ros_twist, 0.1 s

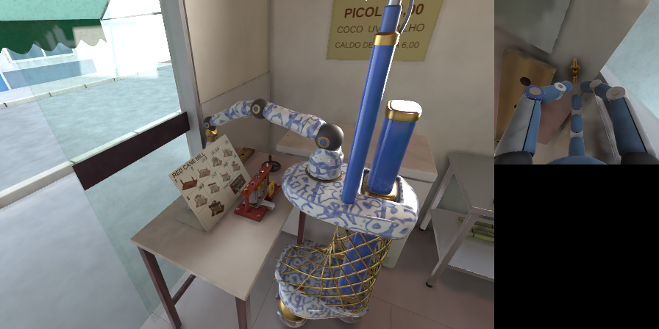R 693 -58 52, 0 0 -100, 100 -4 0, 16, tips 0 -17 146, 13 8 146, -13 8 146. Base. Camera -55 913 772, 41 -75 -53, -89 -46 -4

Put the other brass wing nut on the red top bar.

twist: {linear: {x: -0.007, y: -0.004, z: -0.070}, angular: {x: 0.00, y: 0.00, z: -0.06}}
gripper: {position: 0.006}
thumb: {thumb_x: 0.000, thumb_y: 0.055, thumb_z: -0.025}
index: {index_x: -0.071, index_y: -0.040, index_z: -0.037}
middle: {middle_x: 0.075, middle_y: -0.039, middle_z: -0.037}
cmd_vel: {linear: {x: 0.000, y: 0.000}, angular: {z: 0.00}}
